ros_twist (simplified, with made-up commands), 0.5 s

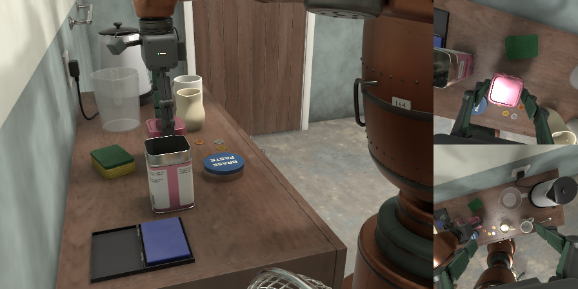R 693 -273 394, 0 0 -100, 0 -100 0, 138. L 693 -63 95, 1 -1 -100, 0 -100 1, 81. Camera 784 727 397, -22 -88 -41, -96 26 -3

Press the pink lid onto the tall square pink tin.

right_twist: {linear: {x: 0.000, y: 0.000, z: 0.000}, angular: {x: 0.00, y: 0.00, z: 0.00}}
right_gripper: {position: 0.138}
left_twist: {linear: {x: 0.002, y: 0.024, z: 0.084}, angular: {x: 0.01, y: 0.01, z: 0.02}}
left_gripper: {position: 0.067}
